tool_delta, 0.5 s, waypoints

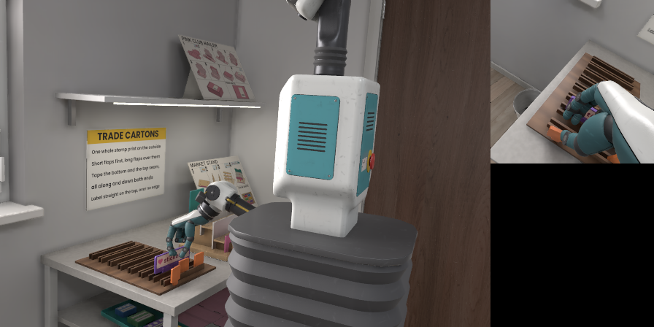R -172 468 1278, -13 95 -27, -91 -1 41, 15, tips 15 32 125, 24 62 126, 6 62 125, -10 40 66, -21 40 59. Base. Camera 575, 1 15 99, 100 -6 0

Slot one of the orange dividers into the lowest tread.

R488501549499501500501t500500500i500500500m500500500r500500500l500500499 B500500500
